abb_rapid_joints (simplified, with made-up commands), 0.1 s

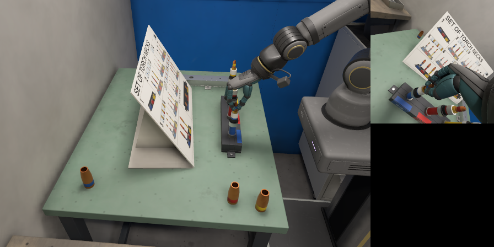R joints 34 -13 49 134 -6 19 25, 419 91 151, 0 0 -100, 100 -5 0, 1, tips 13 33 104, 20 47 105, 5 45 105. Torso joints 569. Base. Camera 506 747 627, 7 -76 -64, -100 -9 0
MoveAbsJ [33.7,-13.2,48.5,134.4,-5.8,19.4,25.1], v10, fine, tool0;
g_MoveTo 0.8;
Set_thumb [12.8,33.0,104.2];
Set_index [20.0,47.3,105.2];
Set_middle [4.6,45.4,105.3];
Set_torso [569.4];
Set_base [0.0,0.0,0.0];

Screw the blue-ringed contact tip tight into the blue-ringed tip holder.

MoveAbsJ [61.6,-23.6,80.5,127.9,-10.7,33.5,62.2], v1500, fine, tool0;
g_MoveTo 0.0;
Set_thumb [12.9,40.0,102.2];
Set_index [18.7,42.0,103.2];
Set_middle [4.6,41.3,103.3];
